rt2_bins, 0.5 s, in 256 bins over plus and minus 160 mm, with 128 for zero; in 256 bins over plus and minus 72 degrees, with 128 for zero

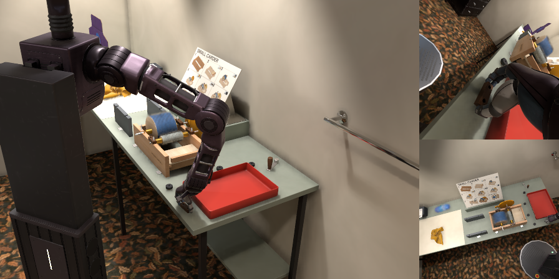R 223 -302 14, 13 -8 -99, 53 85 0, 49, tips 12 9 104, 20 71 106, 5 71 105, -9 34 55, -18 33 50. Base. Camera -933 -845 963, 82 32 -47, 37 -93 1

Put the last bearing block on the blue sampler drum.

0 128 127 140 128 128 128 154 129 140 125 127 120 127 128 121 126 128 128 125 128 128 126 128 128 128
